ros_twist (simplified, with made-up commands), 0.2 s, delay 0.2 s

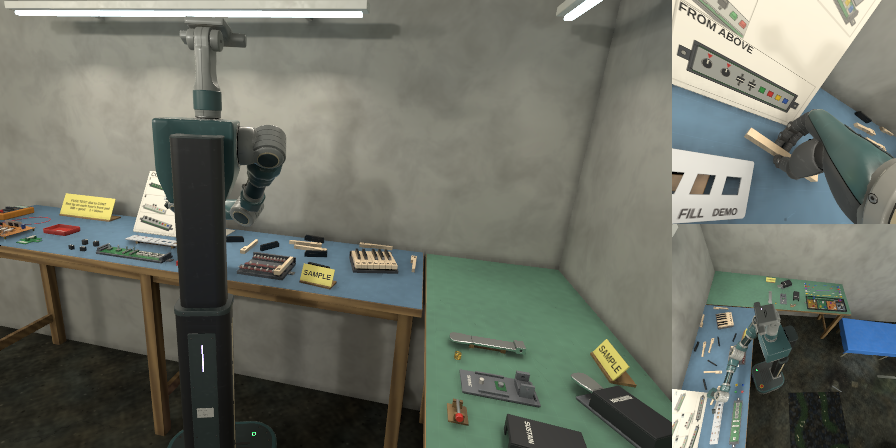R 544 140 18, 0 -1 -100, 79 -61 1, 8, tips 15 36 124, 24 59 125, 6 58 125, -9 40 60, -21 40 54. Base. Camera -1089 -217 590, 95 -13 -28, -12 -99 5

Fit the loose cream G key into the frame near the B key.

twist: {linear: {x: -0.031, y: -0.039, z: 0.136}, angular: {x: 0.00, y: -0.01, z: 0.66}}
gripper: {position: 0.000}
thumb: {thumb_x: 0.000, thumb_y: 0.000, thumb_z: 0.000}
index: {index_x: 0.000, index_y: 0.000, index_z: 0.000}
middle: {middle_x: 0.000, middle_y: 0.000, middle_z: 0.000}
ring: {ring_x: 0.000, ring_y: 0.000, ring_z: 0.000}
little: {little_x: 0.000, little_y: 0.001, little_z: -0.005}
cmd_vel: {linear: {x: 0.000, y: 0.000}, angular: {z: 0.00}}
